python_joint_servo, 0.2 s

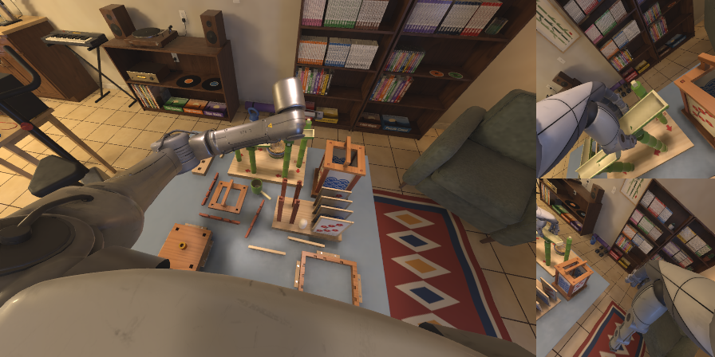R joints 9 93 30 128 96 -86 33, 472 -440 590, 0 0 -100, 99 17 0, 104, tips 9 -10 133, 25 112 135, 6 113 135, -11 113 131. L joints 54 27 -53 109 27 -98 70, 659 36 313, 0 1 -100, -100 1 0, 34, tips 14 -24 134, 25 -73 135, 6 -74 135, -12 -76 131. Torso joints 863. Base. Head 12 55. Camera 126 12 770, 56 12 -82, 21 -98 0
right.servo_j([0.150, 1.625, 0.521, 2.231, 1.684, -1.505, 0.584])
right.gripper.move(0.104)
right.move_thumb(0.009, -0.010, 0.133)
right.move_index(0.025, 0.112, 0.135)
right.move_middle(0.006, 0.113, 0.135)
right.move_ring(-0.011, 0.113, 0.131)
left.servo_j([0.947, 0.478, -0.929, 1.897, 0.468, -1.702, 1.223])
left.gripper.move(0.034)
left.move_thumb(0.014, -0.024, 0.134)
left.move_index(0.025, -0.073, 0.135)
left.move_middle(0.006, -0.074, 0.135)
left.move_ring(-0.012, -0.076, 0.131)
torso.move(0.863)
base.move(0.000, 0.000, 0.000)
head.move(0.208, 0.960)

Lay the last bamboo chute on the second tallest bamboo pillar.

right.move_middle(0.007, 0.113, 0.135)
left.servo_j([0.941, 0.478, -0.934, 1.893, 0.464, -1.689, 1.216])
left.gripper.move(0.019)
left.move_thumb(0.012, -0.047, 0.128)
left.move_index(0.024, -0.061, 0.132)
left.move_middle(0.006, -0.068, 0.133)
left.move_ring(-0.012, -0.072, 0.131)
head.move(0.210, 0.960)
